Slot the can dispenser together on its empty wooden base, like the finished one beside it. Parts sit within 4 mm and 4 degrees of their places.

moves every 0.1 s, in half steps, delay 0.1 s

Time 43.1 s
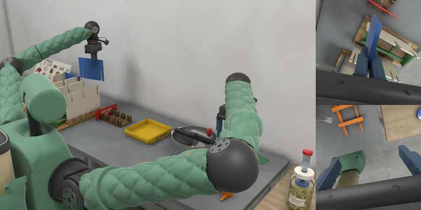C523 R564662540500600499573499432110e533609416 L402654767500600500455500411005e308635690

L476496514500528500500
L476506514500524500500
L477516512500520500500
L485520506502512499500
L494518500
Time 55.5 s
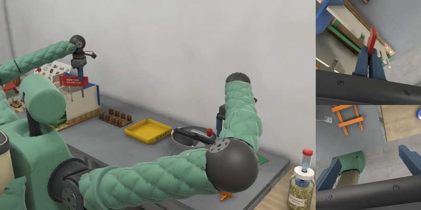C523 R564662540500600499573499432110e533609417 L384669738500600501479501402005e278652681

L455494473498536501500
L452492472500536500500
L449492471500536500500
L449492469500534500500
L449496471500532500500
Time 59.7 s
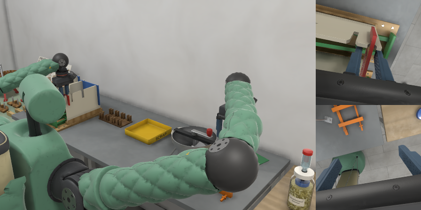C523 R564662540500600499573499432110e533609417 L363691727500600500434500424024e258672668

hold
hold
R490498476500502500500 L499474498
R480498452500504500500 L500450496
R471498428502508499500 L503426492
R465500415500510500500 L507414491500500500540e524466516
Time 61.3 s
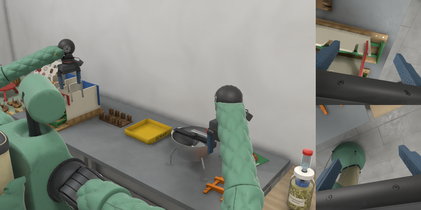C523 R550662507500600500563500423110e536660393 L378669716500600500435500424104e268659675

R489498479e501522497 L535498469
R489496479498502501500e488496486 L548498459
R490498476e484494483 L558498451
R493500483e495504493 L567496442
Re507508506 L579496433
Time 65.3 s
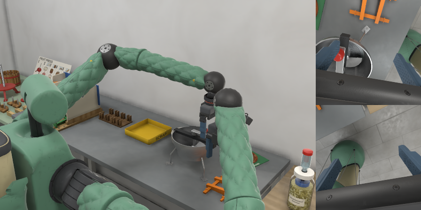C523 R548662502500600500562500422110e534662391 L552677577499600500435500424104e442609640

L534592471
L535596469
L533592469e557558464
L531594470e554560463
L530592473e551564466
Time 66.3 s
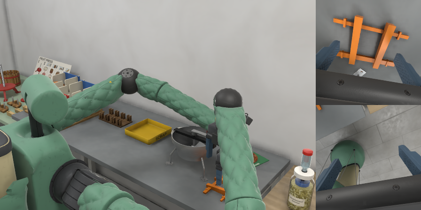C523 R548662502500600500562500422110e534662391 L566720566500600500435500424104e461632630

hold
hold
hold
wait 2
R494494502 L494496502
R494492500 L493496503
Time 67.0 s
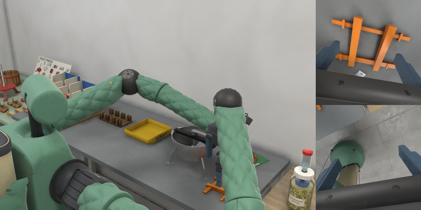C523 R548662502500600500562500422110e534662391 L566722566500600500435500424104e461633630

R494494502
hold
hold
L497500499
L494510500
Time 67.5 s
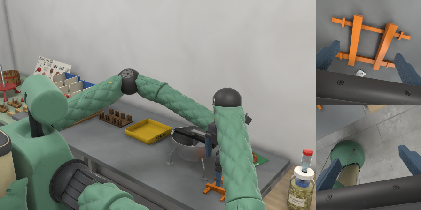C523 R547662502500600500562500422110e535663391 L566722566500600500435500424104e461633631

L492524501
L494534500
L496538500
L496526500
L496514500500500500460
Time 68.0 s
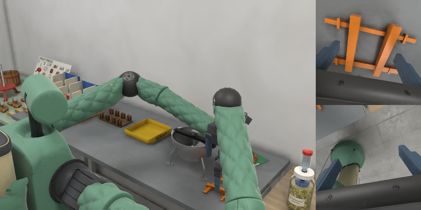C523 R547662502500600500562500422110e535663392 L565729567500600500435500424104e462637631

L496504500499500498460
L498502501499500498460
L498498501500500500460
L497498499500500500490
L497498499500500500490
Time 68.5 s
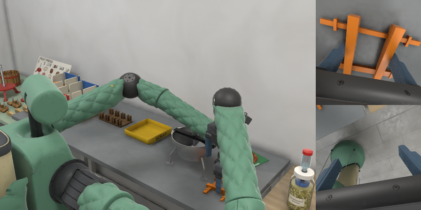C523 R547661502500600500562500422110e535663391 L565732567500600500435500424079e462638632

L496498502500500500490
hold
hold
hold
L497476499
L497450499
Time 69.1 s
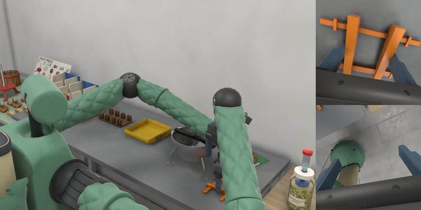C523 R547662502500600500562500422110e535663392 L565731567500600500434500424079e462638632

L498420501e500472485
L498396501
L497386499
L496390500
L496386502
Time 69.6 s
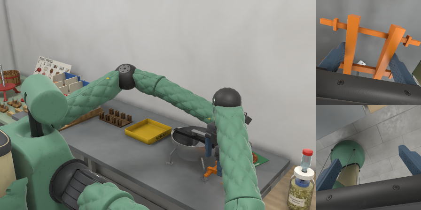C523 R547661502500600500562500422110e534662391 L565708566501600500434500424079e459627631

L493388505
L484392513500502500500e485462491
L472396522e478460500
L467400526500504500500e475466508
L463410530500506500500e475472512
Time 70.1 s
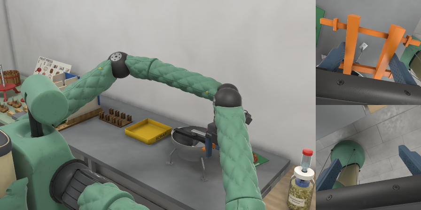C523 R547662502500600500562500422110e535663391 L561679570501600500434500425079e451614632

L451440544501508502500e467482531
L436470556501510502500e456494552
L426490567500512500500e448500564
L419494572500514500500e442502569
L415496573498516501500e438506571
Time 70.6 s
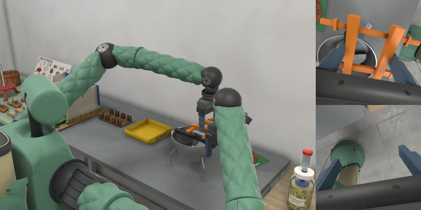C523 R547662502500600500562500422110e535663391 L546668584501600500427501432079e437607644

L417498573499516503500e438510566
L416498575501518502500e436512565
L417496573500518500500e432514562
L419496572500518500500e431516558
L418498574501518502500e428520557
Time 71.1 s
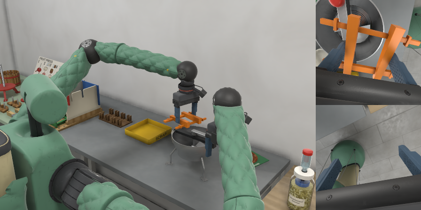C523 R547661502500600500562500422110e534662391 L524668604501600500417500445079e415607664

R497496499 L417498573501518502500e429520553
L415498573500520500500e422524553
L418496570500520500500e424526548
L417496573500520500500e421528545
L418498574501520502500e420528541
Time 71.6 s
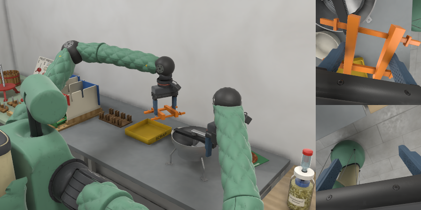C523 R547661502500600500562500422110e533661390 L499669626501600500407501463079e385613682

L416498575501520502500e417530540
Re506506504 L415498573500520500500e417532536
L417496573500520500500e415532530
L417496573500520500500e417534525
L419498572501522502500e418536522
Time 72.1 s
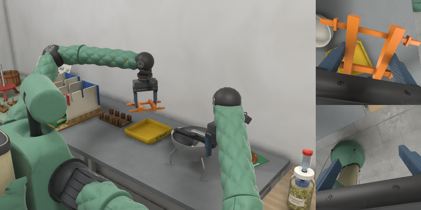C523 R547661502500600500562500422110e533661390 L479669644501600500402500479079e364619690

L417498573501522502500e415536519
L419498572500520500500e417536514
L416496575500520500500e414538511
L415498573500522500500e417538508
L417498573501522502500e420536505
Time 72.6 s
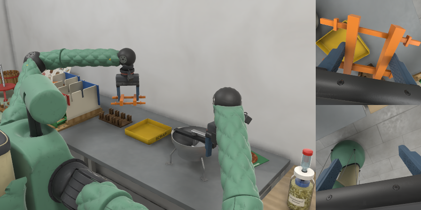C523 R547661502500600500562500422110e533661390 L457669664501600500400501500079e338629694

L419498572501520502500e425536500
L420498574500520500500e423538497
L418498574500520500500e424538494
L415498573500520500500e427536491
L417498573500520500500e433534488
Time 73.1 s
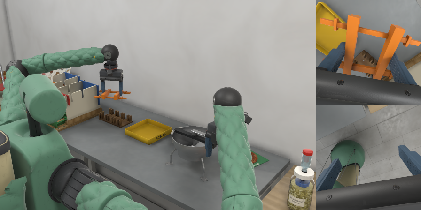C523 R547661502500600500562500422110e533661390 L436669684500600499402500519079e314639694

L416498575501520502500e436534487
L419498572501520502500e443532487
L417498573500520500500e442534485
L417498573502518499500e446530483
L419500572502518499500e452528483
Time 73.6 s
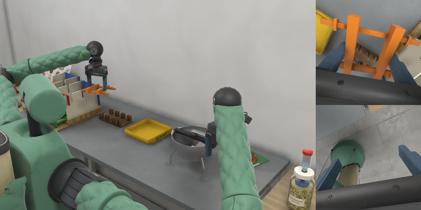C523 R547661502500600500562500422110e533661390 L414669704500600499407501538079e295649689

L418498574501518502500e454524482
L417498573501518502500
L419496572500516500500
L417498573500516500500
L417498573502516499500
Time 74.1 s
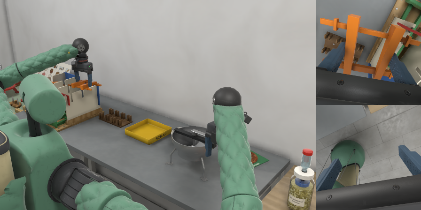C523 R547661502500600500562500422110e533661390 L391669724500600499415501552079e281656683

L417498573503514501500
L421498571501514502500e480508489
L427504564500512500500e483506490
L433512558502510499500
L453532539503508501500
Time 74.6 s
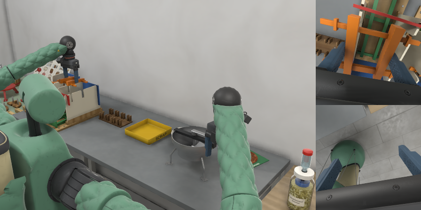C523 R547661503500600500562500422110e533661390 L370671743500600499422501563079e273661679

L474546521
L492542507
L498528501500500500500
L501510497
hold
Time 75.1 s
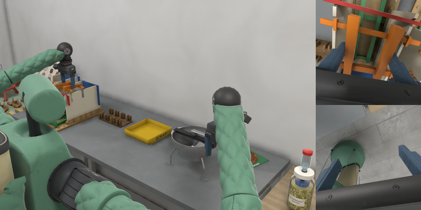C523 R547661503500600500562500422110e533661390 L365681748499600499424500565079e269665677

hold
L498496496
hold
L500496496
L502496495
hold
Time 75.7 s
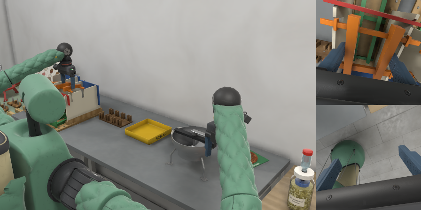C523 R547661503500600500562500422110e533661390 L365681747500600500424500565079e269665677

hold
hold
L499506498
L501514497
L501518497
L499518498
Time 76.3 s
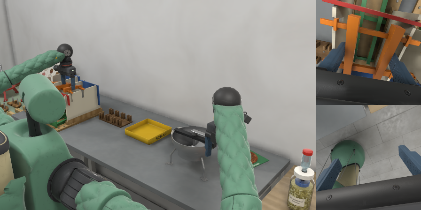C523 R547661503500600500562500422110e533661390 L366683747500600500424500565079e269666676

L499522498
L499526498
L499532498
L498534496
L499530498
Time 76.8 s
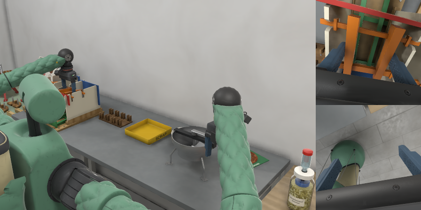C523 R547661503500600500562500422110e533661390 L366691747499600499424500565079e267668676

L499520498
L499510498
L499502498
L499500498
hold
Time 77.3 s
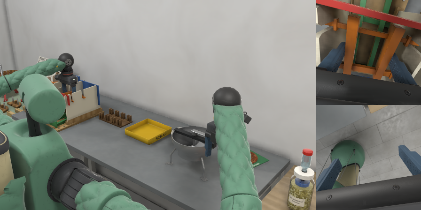C523 R547661502500600500562500422110e533661390 L366696747500600499424500565079e266669675

hold
L499500498
L499500498500500500510
L499500498500500500509
L499498498
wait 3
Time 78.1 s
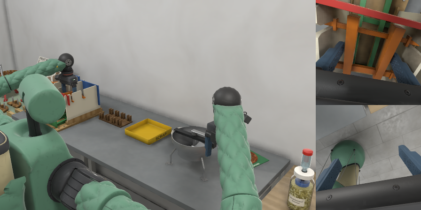C523 R547661503500600500562500422110e533661390 L366696747500600499424500565088e266669675

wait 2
L499476498
L499452498
L501426497
L500408494e520472511
L498400484
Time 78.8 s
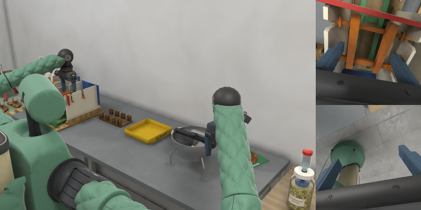C523 R547661503500600500562500422110e533661390 L366688747500600499424500565088e268667676

L496404469
L494424444
L491448426
L490468433
L494482448e487498490
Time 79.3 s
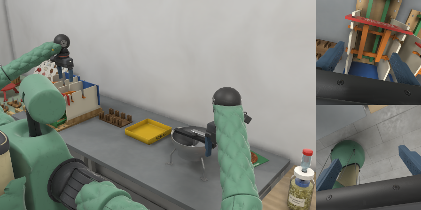C523 R547661502500600500562500422110e533661390 L365666736500600500424500565088e268664676

L496492458e487490488
L496490458e487490488
L494490459e489490489
L496490463e490494491
L496490465e493492492
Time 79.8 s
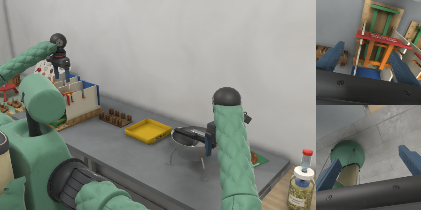C523 R547661502500600500562500422110e533661390 L363663724500600500424500565088e262663671

L497492467e493490492
L496490469e490492491
L495492472e493490492
L495494478e496492495
L498496486e499492498
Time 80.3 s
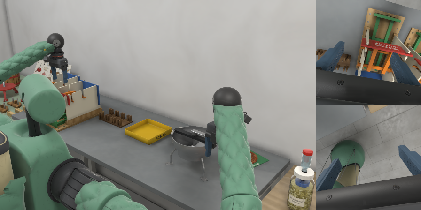C523 R547661502500600500562500422110e533661390 L363662716500600499424500565088e260662669

hold
hold
hold
hold
hold
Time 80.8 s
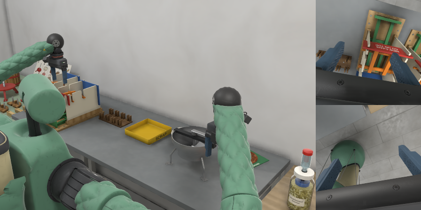C523 R547661502500600500562500422110e533661390 L363662715500600499424500565088e260662669

hold
hold
hold
hold
hold
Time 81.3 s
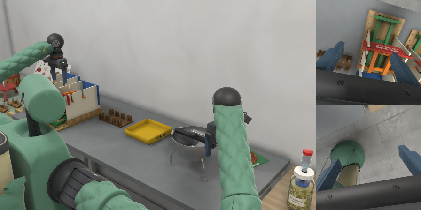C523 R547661502500600500562500422110e533661390 L363662715500600499424500565088e260662669

done
